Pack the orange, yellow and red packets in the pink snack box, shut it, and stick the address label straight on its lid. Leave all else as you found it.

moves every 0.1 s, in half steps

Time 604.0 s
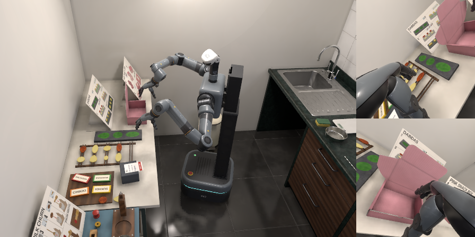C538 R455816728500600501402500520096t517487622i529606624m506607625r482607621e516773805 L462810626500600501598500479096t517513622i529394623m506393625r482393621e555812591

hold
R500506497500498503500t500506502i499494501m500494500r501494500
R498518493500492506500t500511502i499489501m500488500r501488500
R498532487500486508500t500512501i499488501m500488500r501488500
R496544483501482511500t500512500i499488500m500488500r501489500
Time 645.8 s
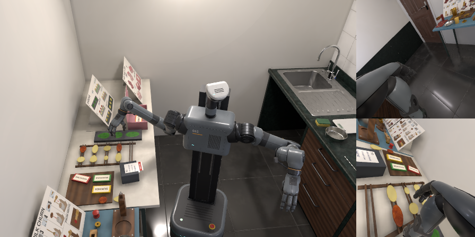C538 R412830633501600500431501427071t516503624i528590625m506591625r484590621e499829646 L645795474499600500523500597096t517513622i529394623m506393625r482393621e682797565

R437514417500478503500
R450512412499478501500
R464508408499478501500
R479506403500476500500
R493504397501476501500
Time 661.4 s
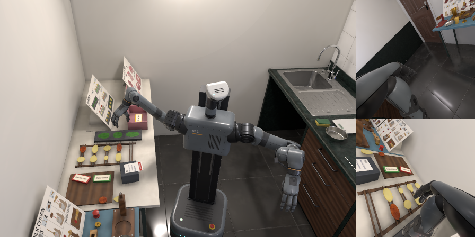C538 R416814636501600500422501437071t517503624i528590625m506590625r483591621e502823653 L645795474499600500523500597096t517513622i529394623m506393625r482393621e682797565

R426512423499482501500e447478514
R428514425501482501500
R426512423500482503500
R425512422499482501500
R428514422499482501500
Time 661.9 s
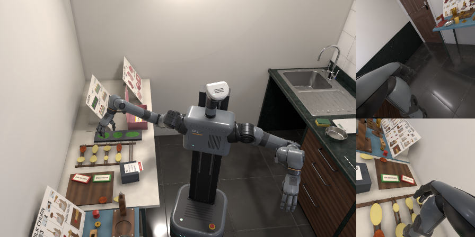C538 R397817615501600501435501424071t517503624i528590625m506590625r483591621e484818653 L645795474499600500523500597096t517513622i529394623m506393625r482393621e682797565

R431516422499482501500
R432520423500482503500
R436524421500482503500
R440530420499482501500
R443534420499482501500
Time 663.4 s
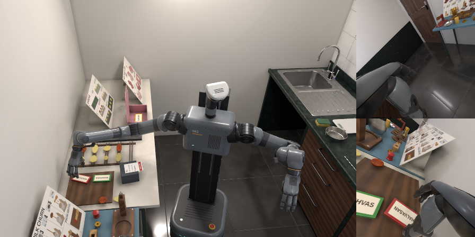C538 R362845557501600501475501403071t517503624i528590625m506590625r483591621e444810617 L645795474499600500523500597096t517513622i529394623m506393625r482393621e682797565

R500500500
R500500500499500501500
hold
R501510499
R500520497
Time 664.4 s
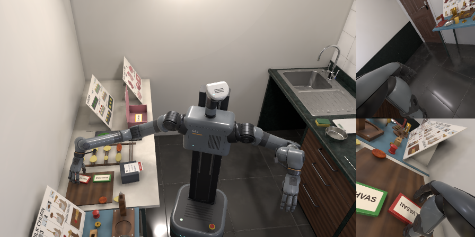C538 R362858555500600500475500403071t517503624i528590625m506590625r483591621e446814615 L645795474499600500523500597096t517513622i529394623m506393625r482393621e682797565

R500524497
R500510497
hold
R501504501m500501500
Rm500501500
Rt500503500i500499499m500497500r500497500
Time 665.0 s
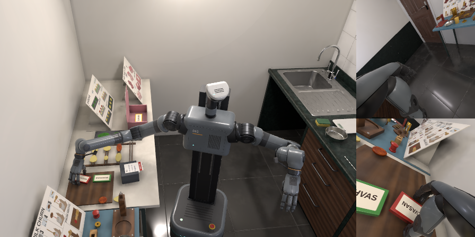C538 R362860555499600499475499403071t517503624i528591625m506590624r483591621e446815615 L645795474499600500523500597096t517513622i529394623m506393625r482393621e682797565

Rt500505500i500497499m500495500r500495500
Ri500496500r500495500
Rt500504500i499494500m500495500r500495500
Rt500505500i499494500m500495500r500495500
Rm500495500r500495500
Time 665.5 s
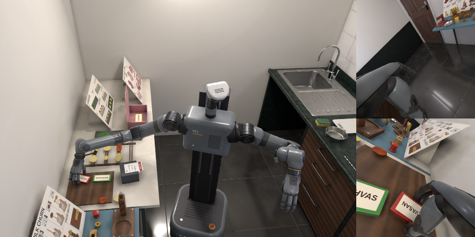C538 R362860555499600500475499403060t517508624i527584625m506585624r484583621e446815615 L645795474499600500523500597096t517513622i529394623m506393625r482393621e682797565

Rt500505500i499495500m500495500r500495500
Rt500505500i500495500m500495500r500495500
Ri500495500m500495500r500495500
Rt500499500i500495500m500496500r500501500
Ri500495500m500501500r500501500
Ri500495500
Rt500502500i500500501m500500501
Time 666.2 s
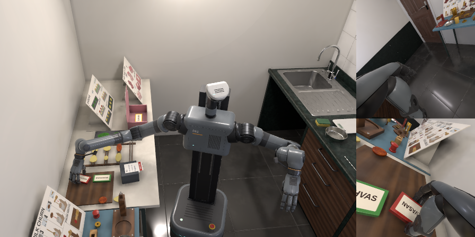C538 R362860555499600499475499403054t517508624i526578625m506580625r485579621e446815615 L645795474499600500523500597096t517513622i529394623m506393625r482393621e682797565

Rt500508500i500497500m500497500r500499500
Rt501515499i500494499m500495499r500498500
Rt501518499i499491499m500495499
Ri499491499r500498500
Rt501517498i499489498m500494499r500497500
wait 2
R499488499
R499472499
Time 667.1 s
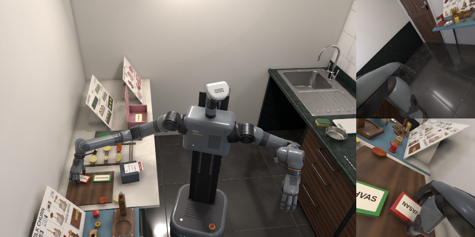C538 R362859555500600500475500403050t517511624i526577624m506578625r485578621e446814615 L645795474499600500523500597096t517513622i529394623m506393625r482393621e682797565

R500452503
R508440510
R521440527501504499500
R534450546500510497500
R545460564499514499500
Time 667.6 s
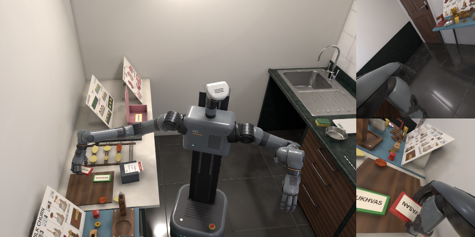C538 R367845562500600500470500405050t517511624i526577624m506578625r485578621e449813623 L645795474499600500523500597096t517513622i529394623m506393625r482393621e682797565

R555464576500516500500
R560464580501516499500
R561464582501516499500
R560466580500516500500
R558466582500516497500
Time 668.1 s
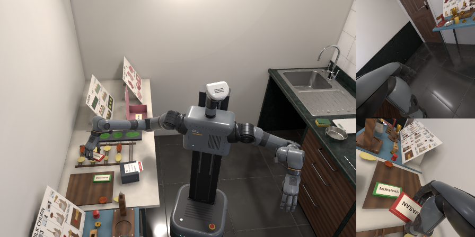C538 R383835584499600500456499410050t517511624i526577624m506578625r485578621e465818641 L645795474499600500523500597096t517513622i529394623m506393625r482393621e682797565

R558466582500516497500
R561466582501518499500
R561466582501518499500
R560466580500516497500
R560466580500516497500
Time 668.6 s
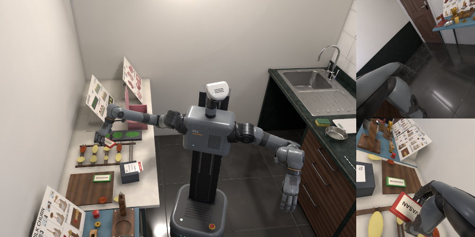C538 R399826606500600500442500419050t517511624i526577624m506578625r485578621e484819652 L645795474499600500523500597096t517513622i529394623m506393625r482393621e682797565

R560466580499516499500
R561466582500516500500
R561466582501516499500
R561466582500516497500
R561466582499516499500
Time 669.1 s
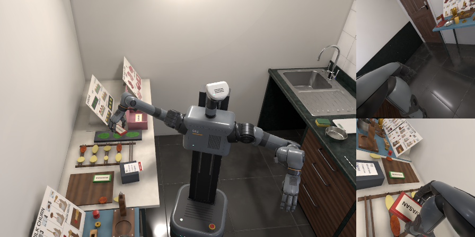C538 R416817628500600500430500429050t517511624i526577624m506578625r485578621e503817658 L645795474499600500523500597096t517513622i529394623m506393625r482393621e682797565

R561466582499516499500
R560466580501518499500
R560466580501518499500
R560466580499516499500e545488500
R561466582499516499500e524504492
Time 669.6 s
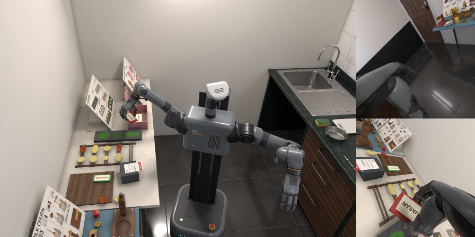C538 R432807651500600500419500441050t517511624i526577624m506578625r485578621e518814659 L645795474499600500523500597096t517513622i529394623m506393625r482393621e682797565

R561466582499516499500e519502493
R560468580500516497500e528488501
R557468580501516499500
R551476578500516500500
R545486575499516499500e513494501
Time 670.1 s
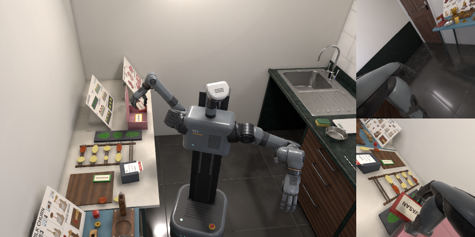C538 R445800671500600500412500453050t517511624i526577624m506578625r485578621e525811659 L645795474499600500523500597096t517513622i529394623m506393625r482393621e682797565

R531500573501518499500e497506497
R518516570501518499500e493508496
R508530566501516499500e496508496
R499542564500516500500
R485556562500516500500
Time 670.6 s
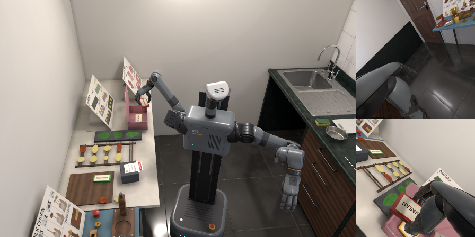C538 R450806691500600499405500469050t517511624i526577624m506578625r485578621e525813658 L645795474499600500523500597096t517513622i529394623m506393625r482393621e682797565

R475570558501516499500
R468578557501516499500
R465582557503516500500
R463584556503518500500e473520492
R465580552501518501500e455530487
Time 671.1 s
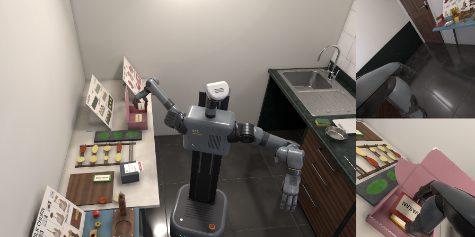C538 R441828707501600499401501484050t517511624i526577624m506578625r485578621e520816657 L645795474499600500523500597096t517513622i529394623m506393625r482393621e682797565

R471566541501512501500e458524490
R479548529503508500500e474512496
R487524515
hold
hold
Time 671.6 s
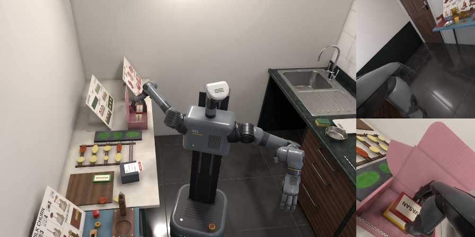C538 R437836713500600500401500489050t517511624i526577624m506578625r485578621e513819655 L645795474499600500523500597096t517513622i529394623m506393625r482393621e682797565

hold
R493516499500502500500
R489532498
R487546496
R489554498501500501500
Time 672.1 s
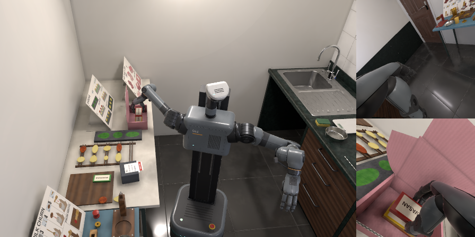C538 R435844712500600500400500490050t517511624i526577624m506578625r485578621e513821654 L645795474499600500523500597096t517513622i529394623m506393625r482393621e682797565

R496558499
R500554500
R501540499
R501528499
R500514500
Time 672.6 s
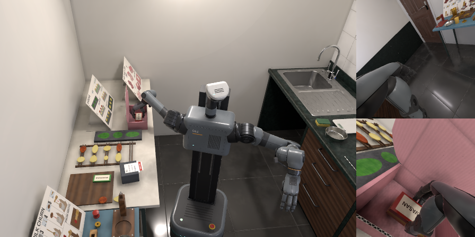C538 R434855712500600500400500490050t517511624i526577624m506578625r485578621e513825651 L645795474499600500523500597096t517513622i529394623m506393625r482393621e682797565

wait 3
Rt501509500i500495500m500497500r500499500
Rt500501500i500500501m500499500r500500501
Rt500499500i500501500m500501500r500501500
Rt500499500i500501500m500502500r500502500
Rt500498500i500502499m500503500r500503499
Rt500498500i500503500m500503500r500503500
Rt500495500i501507500m500507500r499507500
